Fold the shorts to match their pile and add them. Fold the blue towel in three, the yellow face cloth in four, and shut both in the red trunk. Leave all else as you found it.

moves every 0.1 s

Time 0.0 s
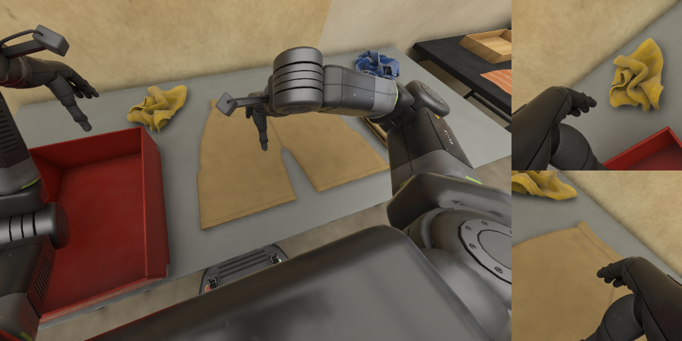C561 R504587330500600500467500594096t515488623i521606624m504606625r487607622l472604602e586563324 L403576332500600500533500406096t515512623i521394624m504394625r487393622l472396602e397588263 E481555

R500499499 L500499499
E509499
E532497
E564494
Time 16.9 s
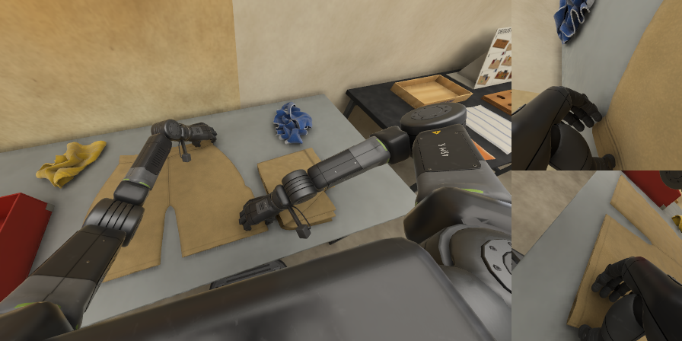C556 R503644293500600500402500479047t515516624i521578625m504577625r488578622l472581610e595564319 L443644385483590540412505453047t515484624i521422625m504423625r488422622l472419610e419600280 E486554

L500503499
hold
hold
R499500499 Lt500500501
R499501499 L500500499
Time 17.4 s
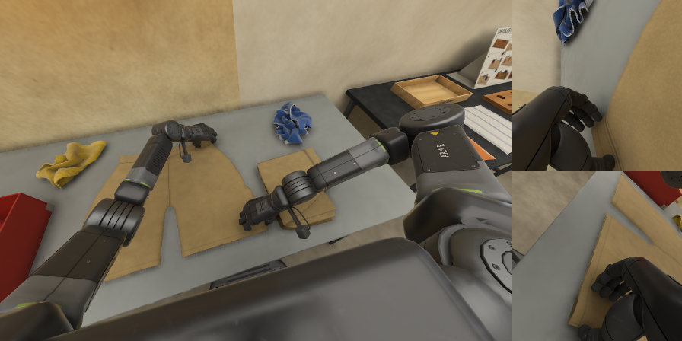C556 R503645293500600500402500479047t515516624i521578625m504577625r488578622l472581610e594564319 L443645385483590540412505453047t515484624i521422625m504423625r488422622l472419610e419601280 E486554

R500501499m500501500
hold
Lt501499500
hold
Rt500502500i500498500m500498500r500497500l500499500 Lt501496500i500502500m500503500r500503500l500501500
Rt500505500i500495500m500496500r500495500l500496500 Lt501494500i500505500m500505500r500505500l500504500
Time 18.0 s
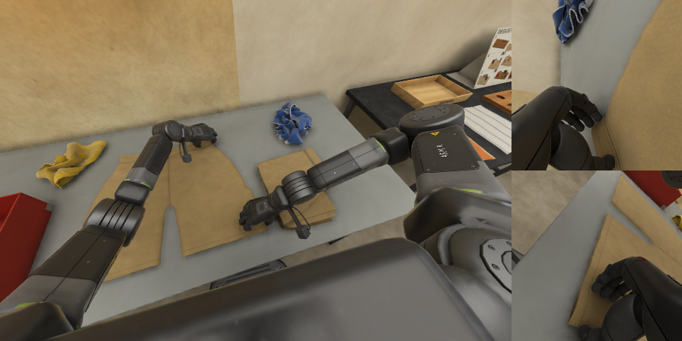C556 R503645293499600500402499479046t515516624i521578625m504577625r488578622l472581610e594565319 L443645385483590540412505453046t514484625i521422625m504423625r488422622l472419610e419601281 E486554

Rm500496500r500495500 Lm500505500r500505500
Rt500504500i500495500m500496500r500495500l500496500 Lt501494500i500505500m500505500r500505500l500504500
Rt500503500i500496500m500496500r500495500l500496500 Lt501494499i500505500m500505500r500505500l500504500
Rt500503500i500495500m500496500r500495500l500496500 Lt501494499m500505500r500505500l500504500
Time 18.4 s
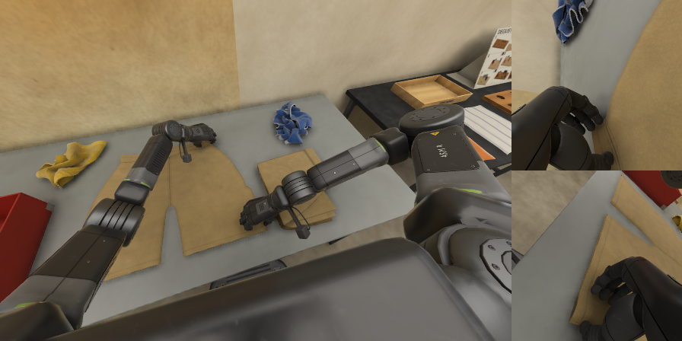C556 R503645293499600500402499479037t515521624i521573625m504573625r488571622l472575610e595565319 L443645385483590540412505453036t514480625i521428625m504430625r488429622l472425610e419601281 E486554

Rt500503500i500495500m500496500r500495500l500496500 Lt501494500i500505500m500505500r500505500l500504500
Rt500503500i500495500m500496500r500495500l500495500 Li500505500m500505500r500505500l500505500
Rt500503500i500495500m500496500r500495500l500495500 Lt500495500i500505500m500505500r500505500l500505500
Rt500504500i500495500m500496500r500495500l500495500 Lt500494500i500505500m500505500r500505500l500505500
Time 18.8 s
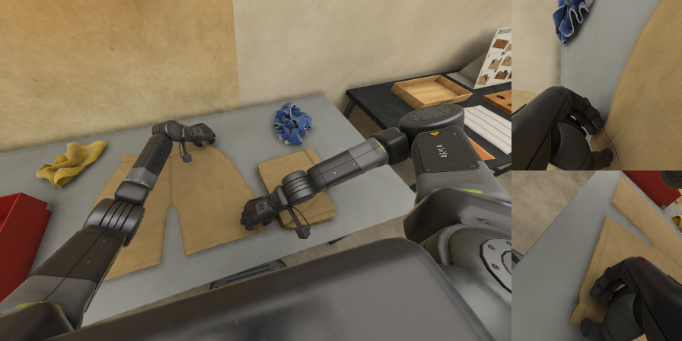C556 R503645293499600500402499479029t515524624i521569626m504568625r488565622l472570610e595565319 L443645385483590540412505453026t515476625i521434625m504436625r488435622l472430610e419601281 E486554

Ri500494500m500495500r500495500l500494500 Lt500493500i500505500m500505500r500505500l501506500
Rt500504500i500494499m500495500r500495500l501494500 Lt501493500i500506500m500505500r500505500l501506500
Rt499504500i501493499m500495500r500494500l501494500 Lt501492499i500506500m500505500r500505500l500506500
Rt499504500i501494500m500495500r500494500l500494500 Lt501492499i500506500m500506500r500505500l500506500
